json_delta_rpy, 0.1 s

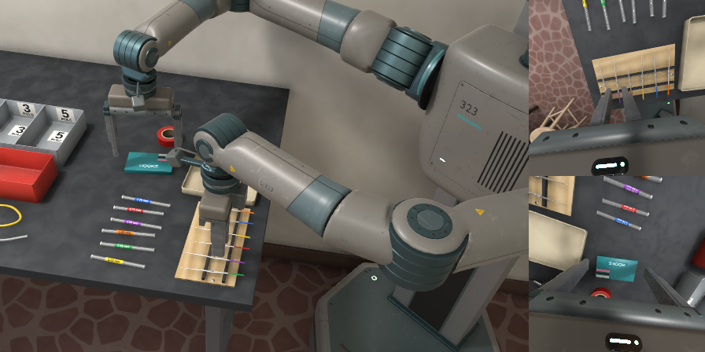R 482 -592 60, 0 0 -100, 72 -69 0, 128. L 532 -274 64, 0 1 -100, -80 -60 0, 23. Camera 949 204 844, -54 -49 -68, -72 69 7

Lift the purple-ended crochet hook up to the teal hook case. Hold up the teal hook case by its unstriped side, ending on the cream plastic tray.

{"right": {"position": {"x": 0.2, "y": -0.3, "z": -0.4}}, "left": {"position": {"x": -0.5, "y": 0.3, "z": -0.1}, "rotation": {"roll": -0.3, "pitch": -0.3, "yaw": 0.0}, "grip": 0.16}}
